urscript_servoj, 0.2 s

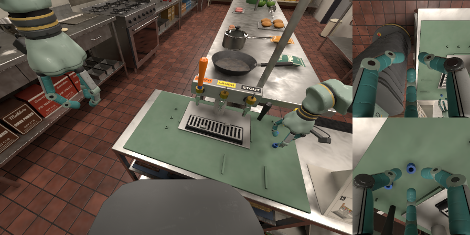R joints 99 71 -114 101 -116 88 99, 439 -446 872, 0 0 -100, 9 100 0, 39, tips 0 -27 146, 24 13 146, -24 14 147. L joints 120 49 -86 117 -107 131 35, 375 228 1146, 0 0 -100, 98 17 0, 28, tips 0 22 147, 19 -11 146, -19 -11 146. Torso joints 348. Base. Head 0 48. Camera 104 -1 1381, 67 0 -74, 0 -100 0
servoj([1.7301, 1.2338, -1.9839, 1.7620, -2.0212, 1.5441, 1.7269]) # right
rq_move(186) # right
set_thumb([0.000, -0.027, 0.146]) # right
set_index([0.024, 0.013, 0.146]) # right
set_middle([-0.024, 0.014, 0.147]) # right
servoj([2.0936, 0.8620, -1.5088, 2.0469, -1.8751, 2.2798, 0.6070]) # left
rq_move(206) # left
set_thumb([0.000, 0.022, 0.147]) # left
set_index([0.019, -0.011, 0.146]) # left
set_middle([-0.019, -0.011, 0.146]) # left
set_torso([0.348])
set_base([0.000, 0.000, 0.0000])
set_head([0.0012, 0.8362])

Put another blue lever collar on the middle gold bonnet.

servoj([1.7150, 1.2330, -1.9859, 1.7585, -2.0216, 1.5231, 1.7376]) # right
rq_move(185) # right
servoj([2.0948, 0.8617, -1.5090, 2.0464, -1.8748, 2.2807, 0.6063]) # left
set_index([0.018, -0.010, 0.146]) # left
